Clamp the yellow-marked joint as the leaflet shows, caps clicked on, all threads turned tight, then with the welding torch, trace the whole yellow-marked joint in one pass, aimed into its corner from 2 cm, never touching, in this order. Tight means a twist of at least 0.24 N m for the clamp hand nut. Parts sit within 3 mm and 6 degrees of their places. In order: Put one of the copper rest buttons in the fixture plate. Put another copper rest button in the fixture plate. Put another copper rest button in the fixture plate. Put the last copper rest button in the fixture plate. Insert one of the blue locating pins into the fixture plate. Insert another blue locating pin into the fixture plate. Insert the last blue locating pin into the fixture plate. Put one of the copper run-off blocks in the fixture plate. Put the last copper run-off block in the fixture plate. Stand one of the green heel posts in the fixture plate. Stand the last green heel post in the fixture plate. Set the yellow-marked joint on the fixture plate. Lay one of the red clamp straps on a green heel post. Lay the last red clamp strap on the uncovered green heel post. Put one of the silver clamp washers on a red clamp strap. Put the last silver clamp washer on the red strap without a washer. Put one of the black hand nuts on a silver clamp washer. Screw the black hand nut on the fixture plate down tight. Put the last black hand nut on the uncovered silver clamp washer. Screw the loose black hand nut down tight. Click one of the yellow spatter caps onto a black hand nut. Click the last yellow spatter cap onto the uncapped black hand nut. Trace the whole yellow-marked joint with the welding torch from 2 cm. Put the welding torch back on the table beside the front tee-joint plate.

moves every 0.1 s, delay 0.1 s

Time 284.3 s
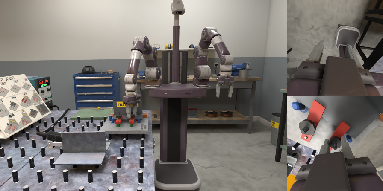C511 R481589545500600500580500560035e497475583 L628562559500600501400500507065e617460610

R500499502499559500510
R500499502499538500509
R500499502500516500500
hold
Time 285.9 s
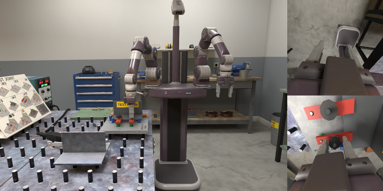C511 R481589546500600500487500599044e497475583 L628562559500600501400500507065e617460610

R500499501500440500500
R500499501500439501500
R500499501500439501500
R500499501501440501500
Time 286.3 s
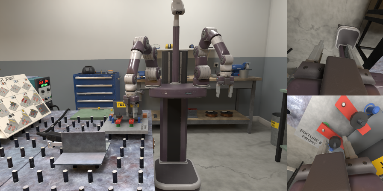C511 R481589546501600500416500554044e497475583 L628562559500600500400500507065e617460610

R500499501501440501500
R501499501500440500500
R500499501500440500500
R500499501500440501500
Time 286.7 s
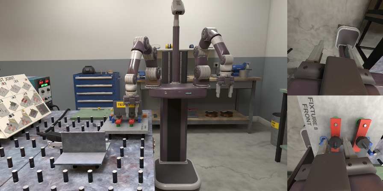C511 R481589546500600501404500471044e497476583 L628562559500600501400500507065e617460610

R500499501500439501500
R500499501500439500500
R500499501500440500500
R500499501500440501500
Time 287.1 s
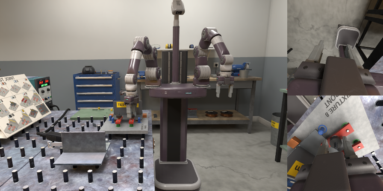C511 R481589546500600501461500408044e497475583 L628562559500600500400500507065e617460610

R501499501500444501478
R501499501500464500500
R500499501500486500500
hold
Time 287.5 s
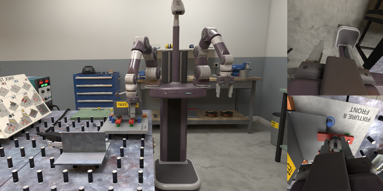C511 R481589545500600500533500406034e498475583 L628562559500600501400500507065e617460610

hold
hold
R500499502500523500500
R500500502500545500500
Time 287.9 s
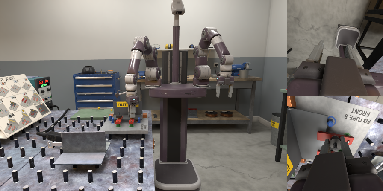C511 R481589545499600500535500406033e497475583 L628562559500600501400500507065e617460610

R500500502500556500500
R500500502500557499500
R500500502499557499500
R500500502499558500500
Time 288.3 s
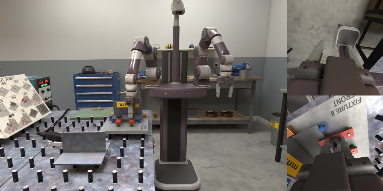C511 R481589545500600501466500406033e497475583 L628562559500600500400500507065e617460610

R500500503500558500500
R500500503500558500500
R500500503500557499500
R500500502500557499500
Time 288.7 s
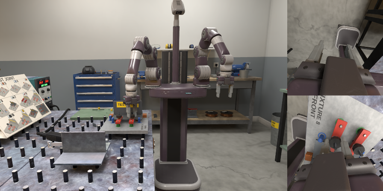C511 R481589545500600500409500460033e497475583 L628562559500600501400500507065e617460610

R500500502500557499500
R500500502500556499500
R500500502500546499500
R500499502500535499500
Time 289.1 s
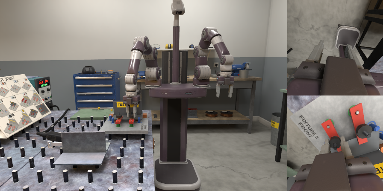C511 R481589545500600501407499537033e497476583 L628562559500600500400500507065e617460610

R500499502499528499500
R500499502499527499500
R500499502499527499500
R500499502499528499500
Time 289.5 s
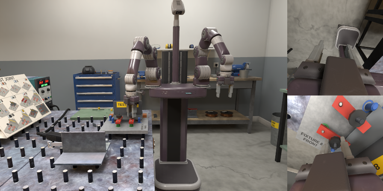C511 R481589545500600501432500573033e497476583 L628562559500600501400500507065e617460610

R500499502499528499500
R500499502499527499500
R500499502499527500500
R500499502500527500500
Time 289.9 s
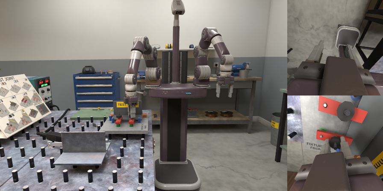C511 R481589545501600500463500593033e497476583 L628562559500600501400500507065e617460610

R500499502500528500500
R500499502499527500500
R500499502499521500500
R500499501500494500500
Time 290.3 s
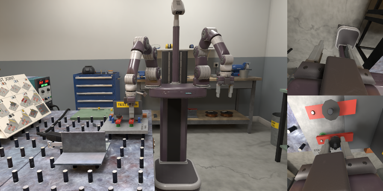C511 R481590545500600500499500600033e497476583 L628562559500600501400500507065e617460610

hold
hold
hold
hold
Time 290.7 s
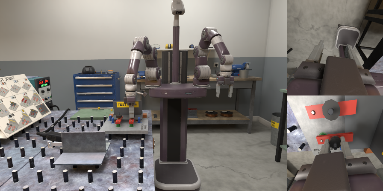C511 R481590545500600500494500600033e497476583 L628562559500600500400500507065e617460610

R500499501500517500500
R500499501500533500500
R500499501500541500500
R500499501500539500500
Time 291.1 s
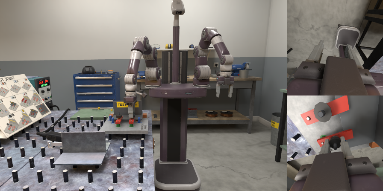C511 R481590545500600500523500597033e497476583 L628562559500600500400500507065e617460610

R500499501500526500500
R500499501500512500500
hold
hold
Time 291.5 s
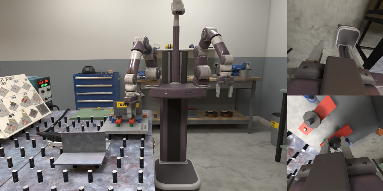C511 R481590545500600500550500587033e497476583 L628562559500600500400500507065e617460610

R500499501499502500513
hold
hold
hold
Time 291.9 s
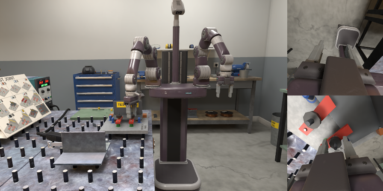C511 R481589545500600500551500586046e497476583 L628562559500600500400500507065e617460610

R501498501
R501489501
R500480501
R499473503
R499471506500500500496
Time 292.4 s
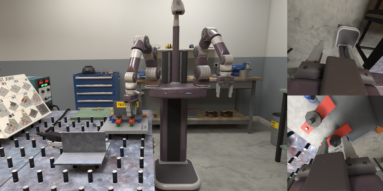C511 R481586545500600500551500586046e498473585 L628562559500600501400500507065e617460610

R495474513501499500500
R490479523501499500494
R485479534500499500500
R482478543500498500497
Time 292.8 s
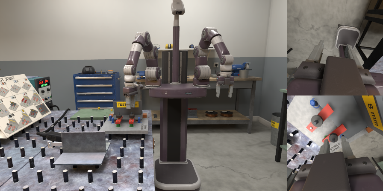C511 R479575550500600500550500586037e499466593 L628562559500600501400500507065e617460610

R480481548
R478485551501498501500
R477491552502498501500
R477496553502498500500
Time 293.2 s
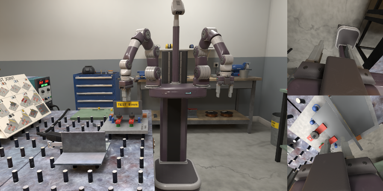C511 R471568569500600499548501588034e500460607 L628562559500600501400500507065e617460610

R478503553502498500500
R478507553501498501500
R478513552501498501500
R478517551502498501500
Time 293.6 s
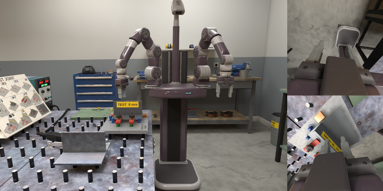C511 R462568590500600499546501589034e498458617 L628562559500600501400500507065e617460610

R479521550502498501500
R479522549502498501500
R479522549501498501500
R479522549501498501500
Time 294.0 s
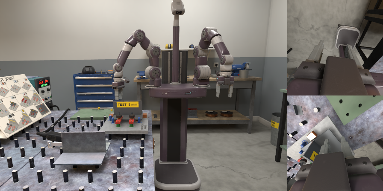C511 R453576610500600499543501590034e490461622 L628562559500600500400500507065e617460610

R479522549502498501500
R479523549502498501500
R479523549502498501500
R480522549
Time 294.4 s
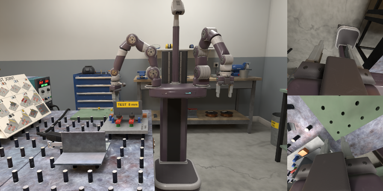C511 R444585629500600499541501591034e479467630 L628562559500600500400500507065e617460610

R480522549501498501500
R480522549501498501500
R480521547502498501500
R482519543
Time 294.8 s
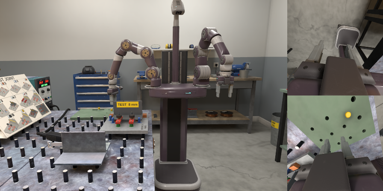C511 R436595649500600498538501592034e469476642 L628562559500600500400500507065e617460610

R486516534501499500500
R490511524501499500500
R495505513
hold
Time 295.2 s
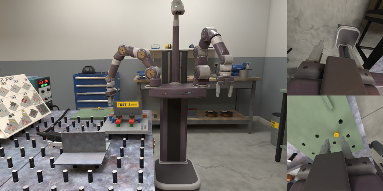C511 R429601663501600499537501593034e463484651 L628562559500600500400500507065e617460610

R501499501501500501500
hold
hold
hold
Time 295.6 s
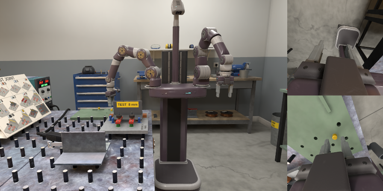C511 R429602665500600500536500593034e463485651 L628562559500600500400500507065e617460610

hold
R501500499
R501499498
hold
hold
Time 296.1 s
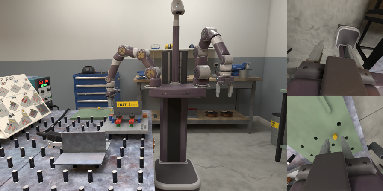C511 R429602664500600500536500593034e463485651 L628562559500600500400500507065e617460610

hold
R501506500
R501513500
R500517499
R500517499
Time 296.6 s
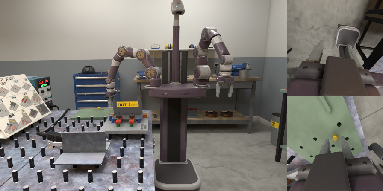C511 R429605664500600500536500593034e462487652 L628562559500600500400500507065e617460610

R501515499
R501512500
hold
R501502500
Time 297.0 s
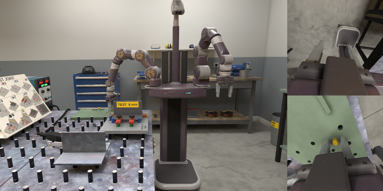C511 R429611664500600500536500593034e459492653 L628562559500600500400500507065e617460610

hold
R501499500500500500474
hold
hold
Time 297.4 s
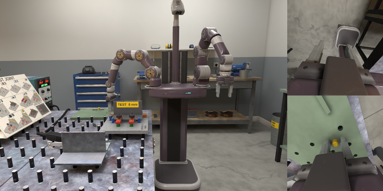C511 R429612664500600500536500593019e459492653 L628562559500600500400500507065e617460610

hold
R501498499
R501491497
R502484494
R504480485
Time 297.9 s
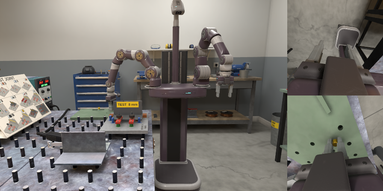C511 R429611664500600500536500593016e459491652 L628562559500600500400500507065e617460610

R507479475
R511477463
R513474454499499500500
R513473450
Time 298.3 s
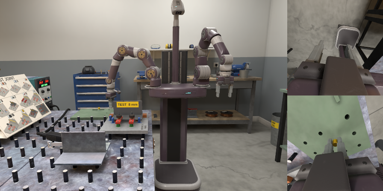C511 R432602654500600501536500593016e463483645 L628562559500600500400500507065e617460610

R513473449
R514473449
R514473448
R514472448
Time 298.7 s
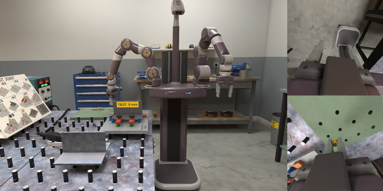C511 R437591634499600501536499593016e471473632 L628562559500600500400500507065e616460610

R514472449
R514473449
R514473449
R514473449
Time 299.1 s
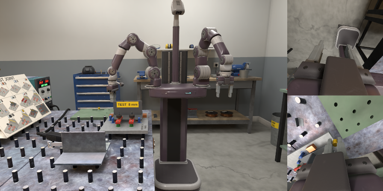C511 R442580613499600501536499593016e481465621 L628562559500600500400500507065e616460610

R513473448
R514476447498500499500
R514480446
R515489445
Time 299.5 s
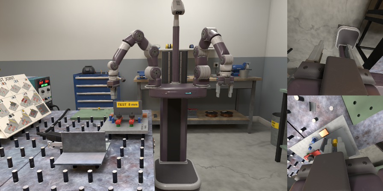C511 R448570592499600501536499593016e489461614 L628562559500600500400500507065e617460610

R515498444
R514508444
R514516446
R514520448
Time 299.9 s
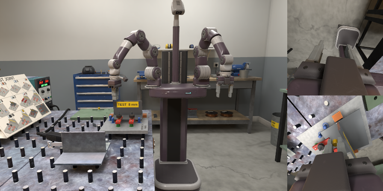C511 R453568569499600501536499593016e490463604 L628562559500600500400500507065e617460610

R513519452
R510515462
R507510474
R504505487
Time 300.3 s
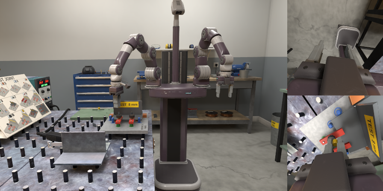C511 R458576550500600501536499593016e489471591 L628562559500600500400500507065e617460610

hold
hold
hold
hold
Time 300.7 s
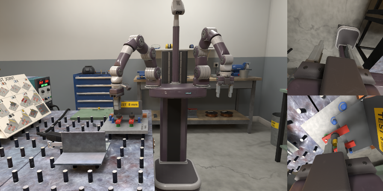C511 R459578547500600500536500593016e489473588 L628562559500600500400500507065e617460610

hold
R500499501
hold
R500499502
hold
R500499501
hold
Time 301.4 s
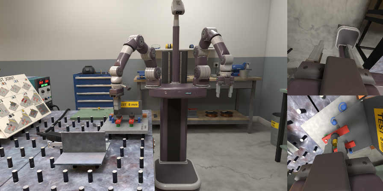C511 R459578547500600500536500593016e488473589 L628562559500600500400500507065e617460610

R502500499
R506503498500500499500
R508505497
R505505498
R502505500500500500500
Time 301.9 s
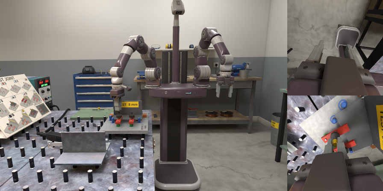C511 R461579546500600500536500593016e489473587 L628562559500600500400500507065e617460610

R500505501
R500506501
R500507501
R501506501
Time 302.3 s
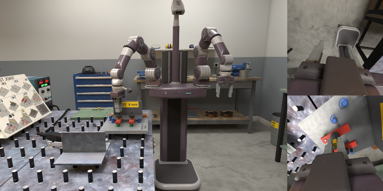C511 R461582546501600501536499593016e488475586 L628562559500600500400500507065e617460610

R501505501
R501504501
R500506501
hold
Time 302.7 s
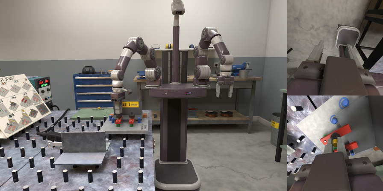C511 R461583546500600500536500593016e488476585 L628562559500600500400500507065e617460610

R500503501
R500501501
R500499501
R500497501
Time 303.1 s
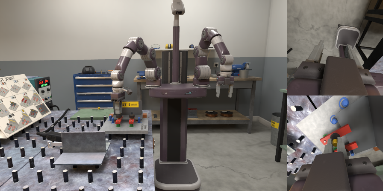C511 R461584546500600500536500593016e488476585 L628562559500600500400500507065e617460610

hold
hold
R500497501500500500513
hold
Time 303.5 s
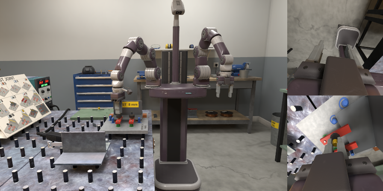C511 R461584546500600501536499593017e488476585 L628562559500600501400500507065e617460610

hold
hold
R501498501
R501490501
R500482502
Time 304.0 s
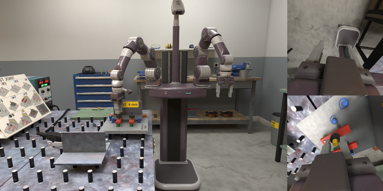C511 R461583546501600501536499593029e488476586 L628562559500600501400500507065e617460610

R498479507500498500500
R495480514500496500503
R489482525500492500500
R484484535500489500500
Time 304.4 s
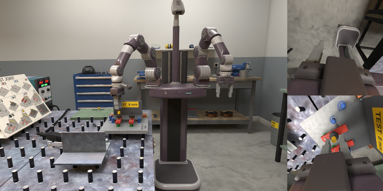C511 R460576548500600500533500594032e489471590 L628562559500600501400500507065e617460610

R481484543501486500500
R479484548501485500500
R477487550501484500500
R476492551501483501500
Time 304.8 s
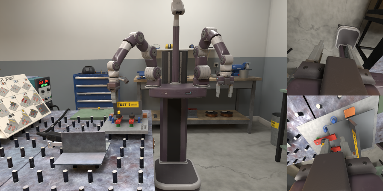C511 R452569564501600500515500599032e489465601 L628562559500600501400500507065e617460610

R476498551501483501500
R477503551501483500500
R477508550501483500500
R477513550501484501500
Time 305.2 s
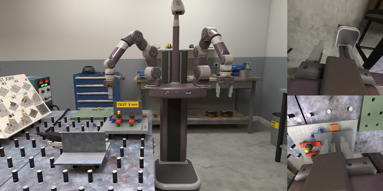C511 R443568585501600499491501600032e486463611 L628562559500600501400500507065e617460610

R477516550501484501500
R478517550501484501500
R478517549502484501500
R478518549502484501500
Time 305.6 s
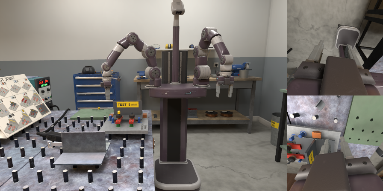C511 R433574605501600499468501595032e478466619 L628562559500600500400500507065e617460610

R477518549501484501500
R478518549501484501500
R478517549501484501500
R478517549501484501500
